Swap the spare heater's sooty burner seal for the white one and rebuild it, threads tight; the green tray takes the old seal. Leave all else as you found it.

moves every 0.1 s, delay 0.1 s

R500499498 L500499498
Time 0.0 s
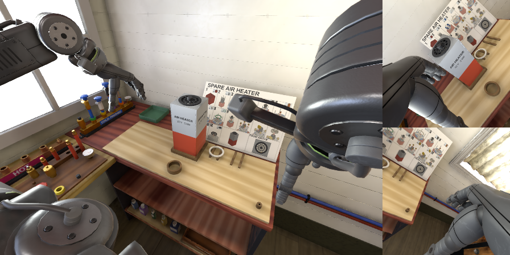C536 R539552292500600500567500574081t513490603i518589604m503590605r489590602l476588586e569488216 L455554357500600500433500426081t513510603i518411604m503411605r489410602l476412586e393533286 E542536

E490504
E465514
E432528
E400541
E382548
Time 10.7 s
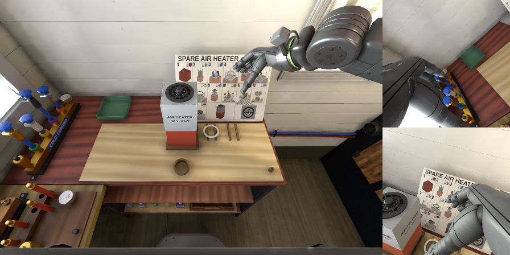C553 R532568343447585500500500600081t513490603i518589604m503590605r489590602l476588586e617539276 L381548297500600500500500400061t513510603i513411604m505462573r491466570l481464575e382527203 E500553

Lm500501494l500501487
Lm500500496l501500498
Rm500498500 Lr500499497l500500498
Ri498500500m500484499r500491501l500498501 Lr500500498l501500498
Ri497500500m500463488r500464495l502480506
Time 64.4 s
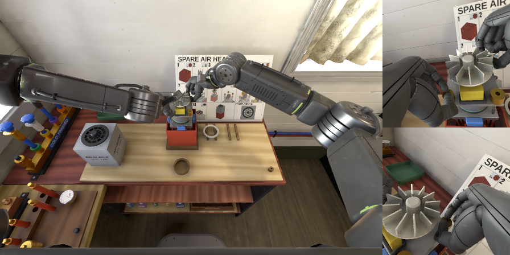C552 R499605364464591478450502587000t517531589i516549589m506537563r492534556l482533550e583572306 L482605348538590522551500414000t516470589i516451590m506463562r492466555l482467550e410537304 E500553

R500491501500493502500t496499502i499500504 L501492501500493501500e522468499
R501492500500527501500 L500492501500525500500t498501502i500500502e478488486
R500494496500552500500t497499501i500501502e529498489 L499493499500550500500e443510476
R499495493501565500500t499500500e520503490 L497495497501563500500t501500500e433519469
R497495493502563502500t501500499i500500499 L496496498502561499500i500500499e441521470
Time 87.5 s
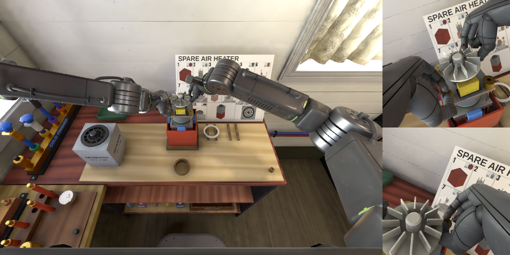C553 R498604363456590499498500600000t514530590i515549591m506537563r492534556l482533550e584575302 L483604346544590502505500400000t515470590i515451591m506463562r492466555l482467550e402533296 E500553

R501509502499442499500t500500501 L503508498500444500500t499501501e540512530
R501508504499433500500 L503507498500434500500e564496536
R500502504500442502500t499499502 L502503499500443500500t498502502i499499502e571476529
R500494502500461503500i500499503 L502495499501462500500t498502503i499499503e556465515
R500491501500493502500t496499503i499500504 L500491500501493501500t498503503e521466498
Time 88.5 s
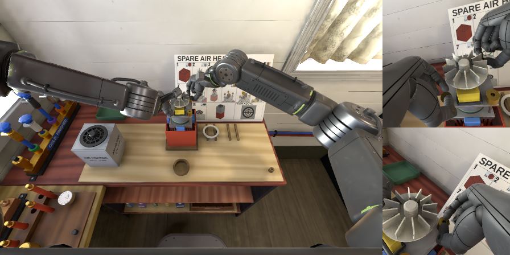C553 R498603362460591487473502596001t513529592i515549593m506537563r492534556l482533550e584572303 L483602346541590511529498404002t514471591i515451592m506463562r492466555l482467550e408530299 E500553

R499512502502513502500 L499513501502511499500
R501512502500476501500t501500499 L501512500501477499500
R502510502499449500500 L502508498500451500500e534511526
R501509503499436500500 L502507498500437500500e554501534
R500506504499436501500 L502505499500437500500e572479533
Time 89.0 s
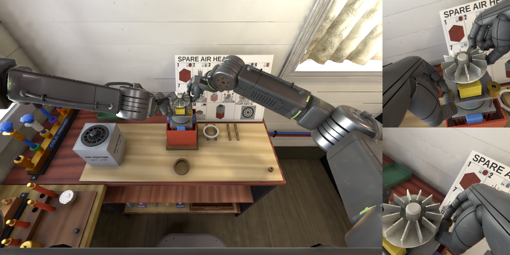C552 R498604364460590485466501594000t516531589i516549590m506537563r492534556l482533550e584574304 L482604347541590515535500406000t516469589i516451590m506463562r492466555l482467550e403537299 E500553

R500498503500453502500t498499502 L502498499500454500500t498501503i499499503e564469521
R500491501500478503500t497499502i499501503 L501492500500479501500e539466506
R501491500501513501500t496500502i499502503 L500491501500512501500t498502503e497477491
R501492498500542500500i499502502e526498490 L499492500500539500500e456502480
R500495494500560500500t499500500i500501500e524502489 L498494498501558500500t500501500e435516471
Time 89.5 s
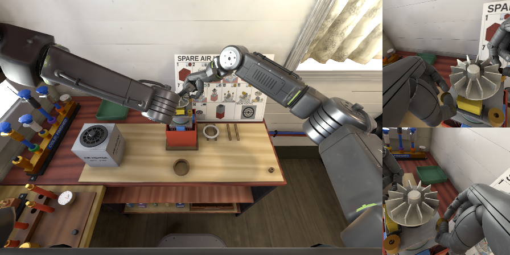C553 R498603363468590471434501575001t514530591i515549592m506537563r492534556l482533550e578571305 L482602346533590528566499425001t514470592i515451593m506463562r492466555l482467550e421527304 E500553

R498496493501568501500t501500499i500500499 L497496497501565499500t501500499i500500499e436523469
R497495496502554502500 L496497499502553499500t501499499e452518474
R498496500503534503500 L497498501502532499500
hold
hold
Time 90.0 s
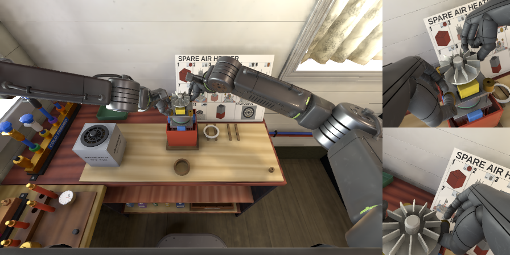C553 R499602363457590500499500600001t513529590i515549592m506537563r492534556l482533550e585573303 L483602346544590501504500400001t514470591i515451592m506463562r492466555l482467550e401533295 E500553

hold
Rt502501500
hold
R500503499 L501502499i500501500
R500510500499500499500 L501510499
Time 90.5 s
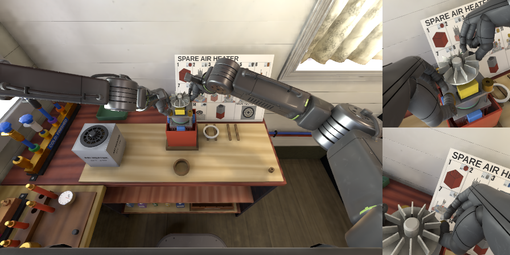C553 R498602363456590501502499600000t514530590i515549592m506537563r492534556l482533550e584573303 L482602346544590501502500400001t514470591i515451592m506463562r492466555l482467550e399533294 E500553

R500515500499492499500 L501515499500492500500
R499514500498470499500t502500500 L500513499500472500500
R500509501498449499500t500500501 L500509498500452500500e531515525
R500508503499436500500 L502508498499438500500i500499501e553504534
R500506503500435502500t498498502i500499503 L502506498500436500500e571481534
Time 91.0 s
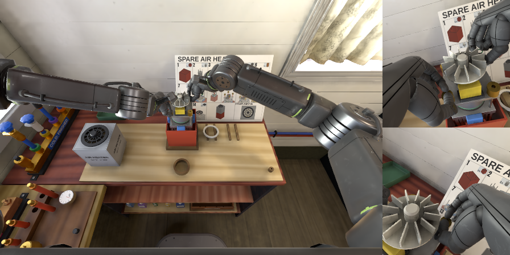C552 R498604364461591485468502595000t517532589i515550589m506537563r492534556l482533550e584573304 L482604347542590515533500406000t516469589i516452590m506463562r492466555l482467550e403537299 E500553

R499498502500451503500 L502499499500452500500t498502502e565468523
R499492501500475503500t496498502 L501492500501476501500i499499503e541463507
R500491500500510501500t496498502i499501504 L499491501500509501500t498503503e499477492
R500492497501540500500e525497490 L499492500500538501500i499499502e459498480
R500494494501560499500i500501500e525505488 L498494498500558500500t500501500i500500499e438511472
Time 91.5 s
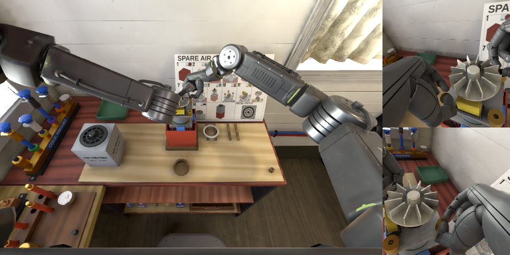C553 R498603363469590469433502575000t514530591i515549593m506537563r492534556l482533550e578570305 L482602346533590529567499426001t514471591i515451593m506463562r492466555l482467550e421527304 E500553

R498496493502569500500t501500500i500500499 L497497497501567500500t501499499e436516468
R498502496502556502500t501501499i500500498 L497504499502554499500e453522476
R499510500 L497511501e473524488
R501513502501497502500 L499513500501497499500e495525503
R502511502499464500500 L501509499500466500500e516521517
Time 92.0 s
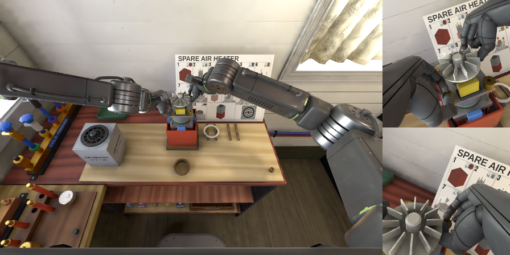C553 R498604363457590498498501600000t514530590i515549591m506537563r492534556l482533550e584574303 L483604346544590502505500400000t515470590i515451591m506463562r492466555l482467550e402533296 E500553

R502509502499443500500 L502508498500444500500e542511530
R501508504499433500500 L503507499500435500500e564496536
R500503504500442502500 L503503499501443500500t498502502i499499502e570475529
R500495503500461503500t497499502i499499503 L502495499501462501500t498502503i499499503e554465515
R500491501500493503500i499500504 L501491500501492501500e521467499
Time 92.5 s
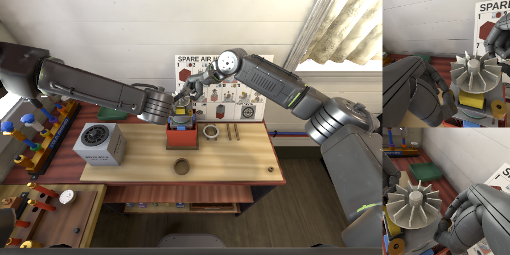C552 R499604364470590470432502573000t517530589i516548589m506537563r492534556l482533550e580571307 L482604347533590530568499427000t515469589i516452590m506463562r492466555l482467550e415534306 E500553

R501491500500526501500t496499502e519496493 L500491501500524500500i499498503e478487486
R501493496501551500500e527503488 L499493500500549500500t500502502e444510476
R499495493501566500500t500500499i500501500e518509490 L497495498500564500500t501500500i500500499e433517469
R497499494502565501500t501500499i500500499 L496500498501563500500e443520471
R498506498503546502500 L497507500502544499500e465521482
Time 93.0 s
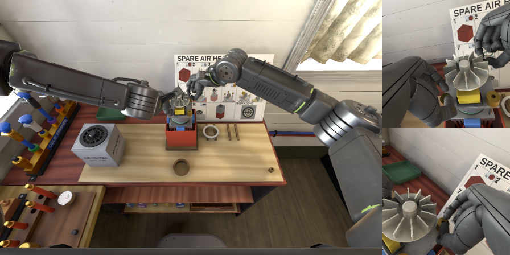C553 R498602362461591485471503596000t513530591i515549593m506537563r492534556l482533550e584571303 L483602346541590512531498405002t514471592i515451593m506463562r492466555l482467550e409530300 E500553

R499512501502516502500t501500500i500500499 L499513500502516499500t500499499
R501512502500480501500 L501512500501480499500
R502510502499452500500 L502509498500454500500e529514524
R501509503499437500500 L502507498500438500500e553506534
R500506504499434502500 L502506499500436500500e571483534
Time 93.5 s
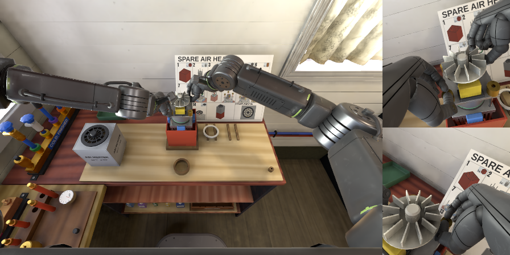C552 R498604364461591485468502595000t516531589i516549590m506537563r492534556l482533550e584573304 L482604347541590514533500406000t515469589i516452590m506463562r492466555l482467550e403537299 E500553

R500499503500451503500t498499502 L502499499501452500500t498502502i499499502e564470522
R500492502500475503500t497499502i499500503 L501492500501476501500t498502503i499499503e542464507
R500491501500511501500t496499502i499501504 L500491501501510501500
R500492498500541500500e525496490 L499492500500539500500t499502503e457500480
R500494494501561500500t499500500i500501500e525500489 L498494498500558500500t500501500e434516471
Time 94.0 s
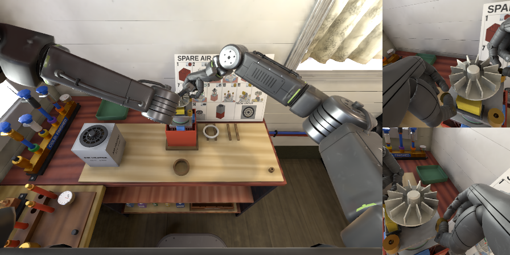C553 R498603363469590470434502575001t514530591i515549593m506537563r492534556l482533550e578571305 L482602346533590529566500425001t514470591i515451593m506463562r492466555l482467550e421527304 E500553

R498495493502569501500t501500500i500500499 L497496497501566500500t501500499i500500499e436518468
R497495496503555502500t501501499 L496496499502553499500t501499499e457513475
R499496500502534503500i500500499 L497497501502532499500t501499499
hold
hold
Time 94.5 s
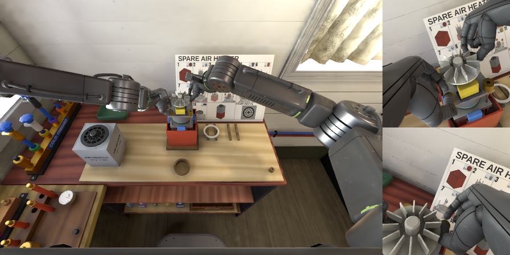C553 R499602363457590499499501600000t513530591i515549592m506537563r492534556l482533550e585572303 L483602346544590501504500400001t514470591i515451592m506463562r492466555l482467550e402532295 E500553

hold
Rt501500500
hold
R500500499500495500500t501494500i500505500 L501500499500496500500t500505500i500495500
R500500499500482500500t501489500i499508500 L501500499501484499500t500508501i499492500
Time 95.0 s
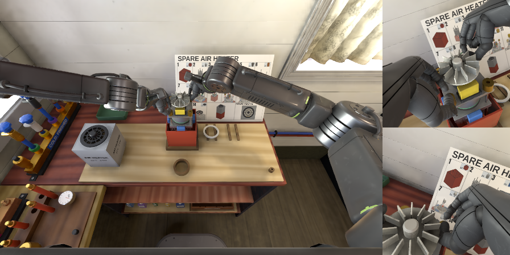C553 R498602363456590500502501600000t514530590i515549592m506537563r492534556l482533550e584572303 L482601346544590501502500400000t515470590i515451592m506463562r492466555l482467550e400532294 E500553

R500501499500470501500t501488500i499507500 L501500498501472498500i499492500
R500500500500461503500t501490501 L501500498501464497500t500505500i499494500e517510516
R500500500500463504500t500496500 L502501498501466497500i500498500
R500501501501475503500t499502500 L501504498501476498500i500501500
R500505500501487502500 L501507498i500501500
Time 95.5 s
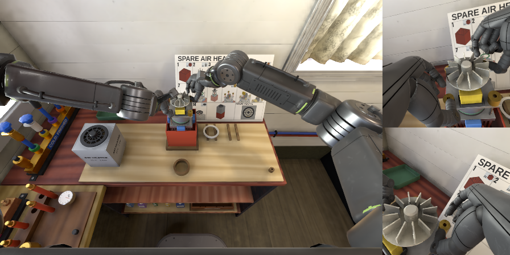C553 R498602363458589481461501592016t515518590i514557592m506537563r492534556l482533550e585571303 L483602346543588518539500408013t515478591i514442592m506463562r492466555l482467550e404535298 E500553

R500509499t500503500 L500509498
R500511498 L500510499
R500510498t500501500 L500511499
R500508499 L500509499
R500505499
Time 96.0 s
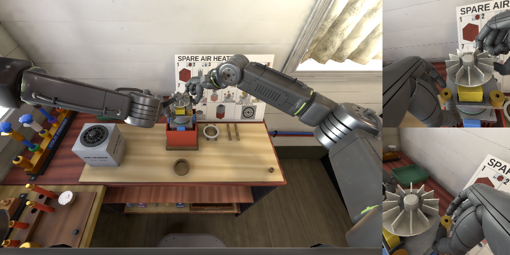C553 R498606363459589479454500589012t514522590i514557592m506537563r492534556l482533550e585573302 L483606346542588521545500411013t515478590i514443592m506463562r492466555l482467550e407538301 E500553

hold
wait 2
Rt500501500i500498500 Lt500498500i500502500
Rt500504500i500495500 Lt500495500i501505500
R500500499500499500500 L500500499500499500500
Rt500504500i500495500 Li501505500
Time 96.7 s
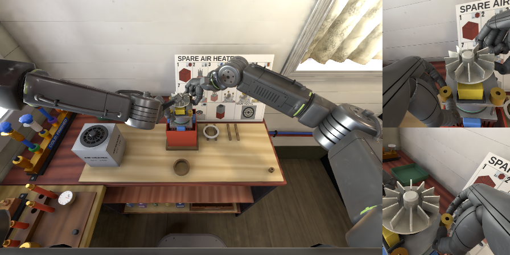C553 R498607363459589479455500589010t514523590i514555592m506537563r492534556l482533550e585573302 L483607346542588521545500411010t515477591i514445592m506463562r492466555l482467550e407539301 E500553

R499499499500498500500t500499500i500499500 L500500499500498500500t500502500i500501500
R499499499500496500500t500503498i501496497m500500499r500500498l500500499 L500499499500496500500t500499498i500503498m500500499r500500499l500500499e506498503
R499499500500489500500t501507497i502493496m500500497l500500498 L500499498500489500500t500495497i501506497m500500497r500500497l500500498e513499507
R500499500500483500500t501509496i502491495r500500497 L500498498500483500500t500492496i501507496
R500497500500479500500t501507497i501494497m500500497l501500498 L501497498500479500500m500500497l501500498
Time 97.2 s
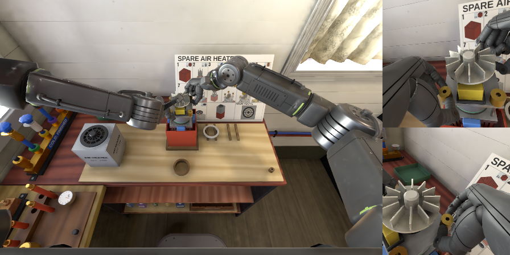C553 R498607363460589477450500587007t514525590i515551591m506537562r492534555l482533549e584573303 L483607346541588523549500413007t515475590i515449591m506463561r492466554l482467549e409539302 E500553

R500495499500479500500t501510496i501492497m500500497r500500498l501501498 L501496498500479500500t501491497i502509496m500500497r500500498l501499498e523495511
R500492499500483500500r500500498 L501494498500483500500r500500498e524490509
R500490499500488500500t500511495i501491496m500500497r500500498l500500498 L500493498500488500500m500500497r500500498l500500498e519484505
R500489499500493500500t501511495i502490495r500500498l500500498 L500491499t501490496i501510495r500500498l500500498e514484502
R500489499m500500497r500500498 L500492499m500500498r500500498e510486500
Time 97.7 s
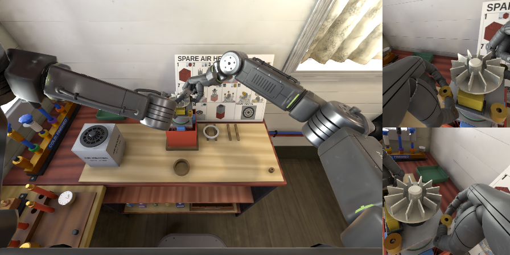C553 R498606362467589467430501571005t514526591i515551592m506537557r492534551l483534546e579573304 L482605346534588533570499428006t515474590i516449591m506463557r492466551l483466546e417536305 E500553

Rt502511494i502489494r500500498l500500498 L500493498m500500498r500500498l500500498e506489499
R500494498m500500498r499500498l500501498 L500496498e505496500
hold
Lm500499499r499499499l500499499
Rt503512494m500501499r500501499l500501500
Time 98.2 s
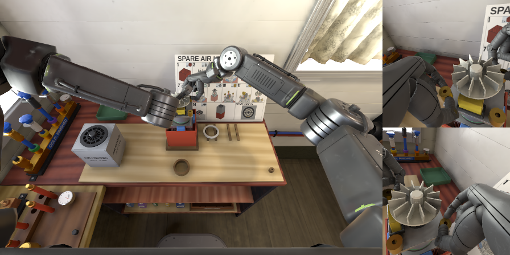C553 R498604362468588466428501569005t513526591i515551593m506537554r492534549l482534543e578572305 L482603346533588534572500430006t515474590i515449592m506463554r492466548l482467544e419532305 E500553

hold
hold
Lr500499499l500499500
L499499498
hold
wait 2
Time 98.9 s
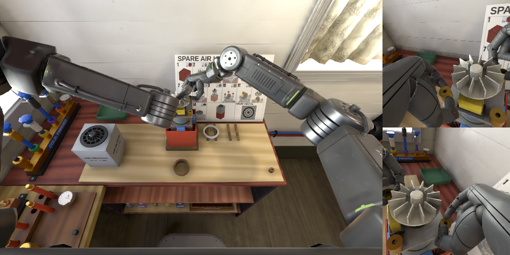C553 R498604362468588466428501569005t513526591i515551593m506538553r492535548l482535543e578572305 L482603346533588533572500430006t515474590i515449592m506462553r491465547l482465543e418532305 E500553

R500496499501503500500t503509496i502491495r500501499
R500495499501506500500t501503499i501497499r500501500
R500494498500509500500t500499500i500501500r500499500
R500494498500510501500t500499500r500499500
R500497498500511500500t500496500i499506500m500500501r500499501l500499501
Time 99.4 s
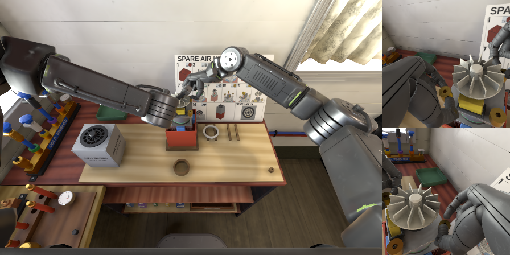C553 R498602362466589469433500574005t514526591i515550592m506538553r492535548l482535543e579572305 L482603346533588533571500430006t515474590i515449592m506462553r491464547l482465543e418532305 E500553

R500498499500510500500t500495499i499507499m500499505r500500503l500500502
R500498499500507500500t500497499m500500505l500499504
Rm500500505r500501504l500499502 L500499499
Rm500500505r500499504l501498503
Rt501500500r500499504l501499503
